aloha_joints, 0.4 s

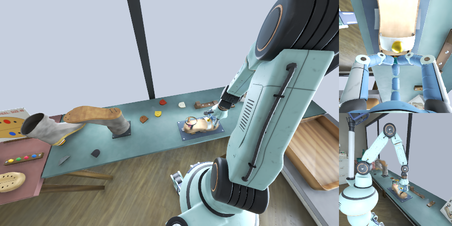R joints 38 24 131 15 20 -13, 268 -226 67, 1 0 -100, 77 -64 1, 9, tips 0 -13 133, 11 6 133, -11 7 133. Torso joints 280. Base. Camera 37 183 717, 51 -21 -84, -38 -93 0
[0.665, 0.412, 2.287, 0.264, 0.341, -0.220, 0.07, 0.000, -0.013, 0.133, 0.011, 0.006, 0.133, -0.011, 0.007, 0.133, 0.280, 0.000, 0.000, 0.000]

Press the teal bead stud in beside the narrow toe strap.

[0.665, 0.418, 2.287, 0.269, 0.334, -0.226, 0.00, 0.000, -0.003, 0.125, -0.001, -0.002, 0.123, 0.001, -0.002, 0.123, 0.279, 0.000, 0.000, 0.000]
